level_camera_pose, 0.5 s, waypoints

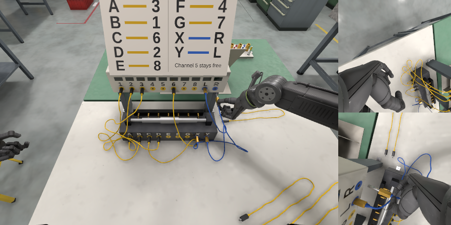R 185 473 392, -83 39 40, 38 92 -11, 0, tips 14 31 91, 16 44 91, 6 37 53, -9 36 47, -18 35 43. L -441 438 229, 92 16 36, 18 -98 0, 23, tips 14 -15 91, 14 -64 92, 6 -37 62, -8 -34 55, -18 -33 50. Base. Head 0 53. Camera 677, 0 80 61, 100 0 0
R546618348417539540538592489000t500500500i500500500m500500500r500500500l500500500 L390610307592516536518402500023t500500500i500500500m500500500r500500500l500500500 B500500500 E500500

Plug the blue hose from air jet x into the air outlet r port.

R546619348417539540538592489000t501507497i501494497 L390610307592516536518402500024t500501501r500500499
